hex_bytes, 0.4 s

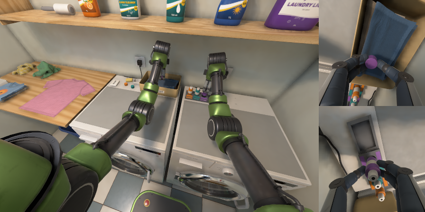R 318 496 623, 0 100 -5, -44 -4 -90, 20, tips 0 -20 145, 12 19 147, -12 17 146. L 20 456 712, 0 100 6, 6 -6 100, 16, tips 0 18 145, 12 -16 146, -12 -15 146. Base. Camera 583, 0 73 68, 100 0 0

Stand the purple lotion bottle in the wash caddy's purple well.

7FA805804800800800F47800800800800800800800800800800800800800800800FCC800800800800800800800800800800800800
